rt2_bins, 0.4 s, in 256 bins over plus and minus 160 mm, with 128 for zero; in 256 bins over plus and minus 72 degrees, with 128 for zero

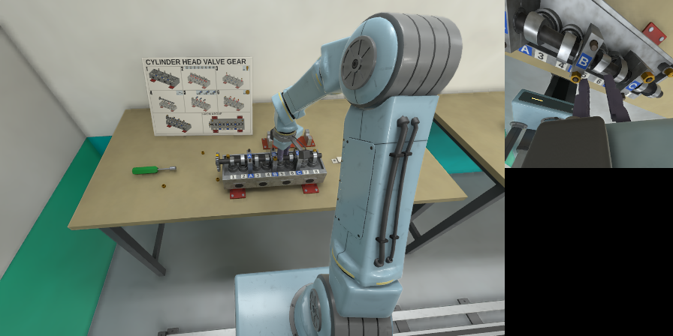R 507 41 145, 0 0 -100, 67 -75 0, 21. Base. Camera 17 178 673, 64 -5 -76, -8 -100 0

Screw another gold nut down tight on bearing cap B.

0 120 136 128 128 128 128 182 128 128 128
